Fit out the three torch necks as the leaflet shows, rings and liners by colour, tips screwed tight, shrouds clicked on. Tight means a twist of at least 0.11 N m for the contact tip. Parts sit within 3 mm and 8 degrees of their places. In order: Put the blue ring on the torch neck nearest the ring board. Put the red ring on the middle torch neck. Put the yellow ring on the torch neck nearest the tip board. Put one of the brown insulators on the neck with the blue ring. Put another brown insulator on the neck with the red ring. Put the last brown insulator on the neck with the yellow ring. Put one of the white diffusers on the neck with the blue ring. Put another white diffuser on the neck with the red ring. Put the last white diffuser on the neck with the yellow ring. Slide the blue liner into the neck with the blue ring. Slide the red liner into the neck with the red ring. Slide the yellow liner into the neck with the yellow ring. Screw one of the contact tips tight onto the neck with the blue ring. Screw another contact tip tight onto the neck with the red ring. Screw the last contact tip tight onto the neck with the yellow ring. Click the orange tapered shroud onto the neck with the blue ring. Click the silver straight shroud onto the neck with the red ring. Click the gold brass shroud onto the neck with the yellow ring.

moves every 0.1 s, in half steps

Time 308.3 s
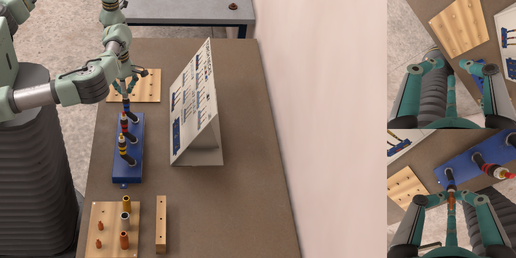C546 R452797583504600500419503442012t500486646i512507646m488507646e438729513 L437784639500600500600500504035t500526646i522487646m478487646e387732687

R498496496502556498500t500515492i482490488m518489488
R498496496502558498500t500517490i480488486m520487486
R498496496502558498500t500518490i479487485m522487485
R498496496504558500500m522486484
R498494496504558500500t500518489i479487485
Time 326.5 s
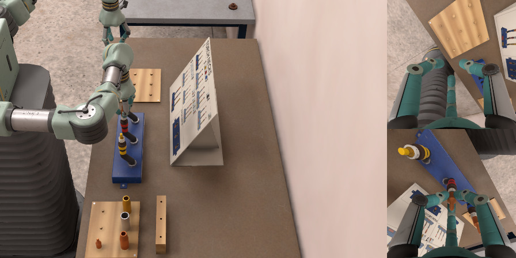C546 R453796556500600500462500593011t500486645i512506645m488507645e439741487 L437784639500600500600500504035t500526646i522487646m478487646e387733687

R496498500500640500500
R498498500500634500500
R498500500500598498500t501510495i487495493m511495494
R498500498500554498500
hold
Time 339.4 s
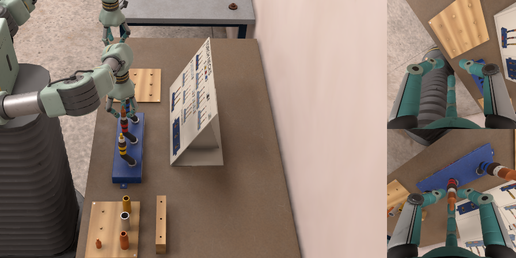C546 R453796556500600500580500560027t500479647i518511646m482511647e436718490 L437784639500600500600500504035t500526646i522487646m478487646e387733687

R498498498500482500500
hold
hold
hold
R498496498500502500500t500505500i496498500m505497500
R498496498500506500500
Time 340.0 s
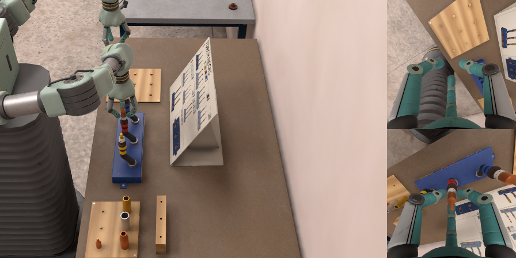C546 R453796556500600500578500563025t500479647i518510646m482510647e436718490 L437784639500600500600500504035t500526646i522487646m478487646e387733687

R498496498500512500500t500505500i496498500m505497500
R498498498500522500500t500505500i496497500m505497500
R498498498500542500500t500504500i496497500
R498498498500564500500t500502499i498498499m503498498
R496498498500592500500t500506496i492496495m509495494e504514498
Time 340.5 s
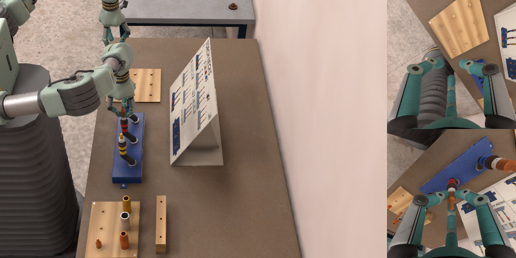C546 R453796556500600500589500545014t500485647i514507647m487508647e436719490 L437784639500600500600500504035t500526646i522487646m478487646e387733687

R496498498500614500500t500510494i486494492m514491491
R496498498500626498500t500511494i485493491m515490491
R498496498500632498500t500513493i483492489m516489489
R498496498500634498500m516489489
R498496498500634500500
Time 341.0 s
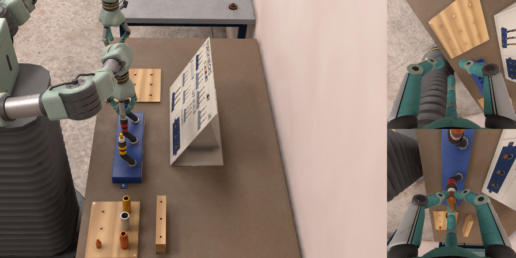C546 R453797556500600500587500450011t500486645i513507645m489506646e436721489 L437784639500600500600500504035t500526646i522487646m478487646e387733687

R498496498500634500500i483492490
R498496498500634500500
R498496498500634498500e506524498
R498496498500634498500
R500496498500634498500
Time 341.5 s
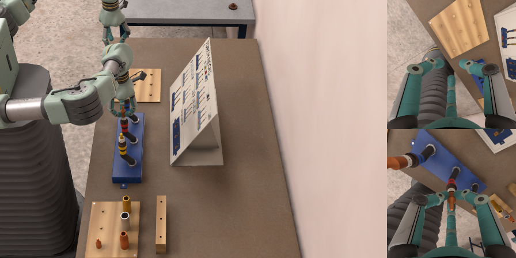C546 R453797556500600500508500400011t500486646i513507645m489506646e437725489 L437784639500600500600500504035t500526646i522487646m478487646e387733687

R500496496500634500500
R500494496500636500500
R500496496500636500500
R498496496500634498500
R498496496500634498500
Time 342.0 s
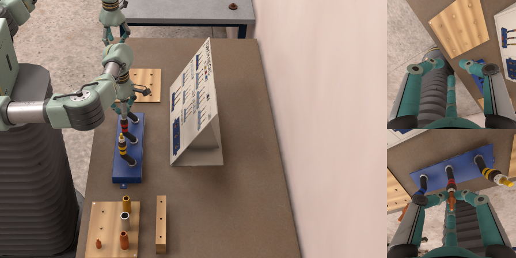C546 R453797556500600500422500437011t500486645i512507645m488506646e438729488 L437784639500600500600500504035t500526646i522487646m478487646e387733687

R498494496500634500500
R498494496500634500500
R498494496500634500500
R498494496500634500500
R498496496500636500500
